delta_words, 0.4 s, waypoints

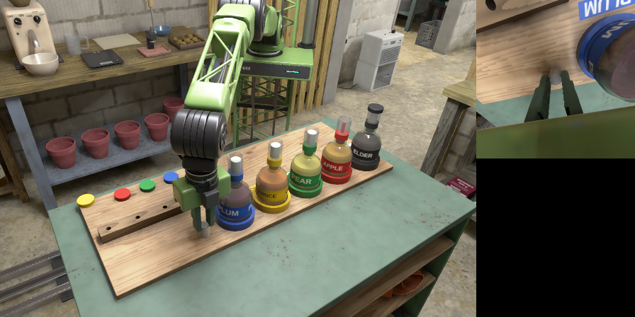R -63 596 579, 0 100 -1, 84 0 54, 21. Base. Camera 638, 1 58 82, 100 -2 0

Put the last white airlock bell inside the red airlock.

R right 16 up 160 away 11 tipaway 0 close 21 B500500500
